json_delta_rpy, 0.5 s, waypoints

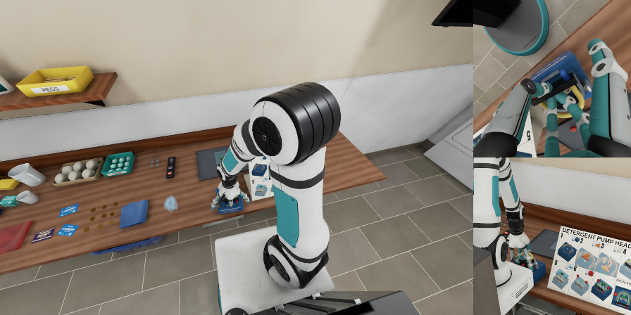R 377 128 133, 0 0 -100, 100 -4 0, 9, tips 0 -13 145, 89 -29 145, 7 10 145, -7 10 146, -89 -29 145. Base. Camera 17 172 881, 63 -14 -76, -21 -98 0

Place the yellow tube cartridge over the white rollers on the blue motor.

{"arm": {"position": {"x": 0.4, "y": -0.3, "z": -13.0}, "rotation": {"roll": -0.6, "pitch": 1.6, "yaw": 0.8}, "grip": 0.00, "thumb": {"thumb_x": 0.0, "thumb_y": 14.9, "thumb_z": -9.5}, "index": {"index_x": 0.6, "index_y": 0.2, "index_z": -0.2}, "middle": {"middle_x": -5.1, "middle_y": -10.8, "middle_z": -6.9}, "ring": {"ring_x": 5.2, "ring_y": -12.7, "ring_z": -7.9}, "little": {"little_x": -0.1, "little_y": -0.1, "little_z": -0.1}}, "base": {"forward": -0.2, "left": 0.1, "turn_left": 0.0}}
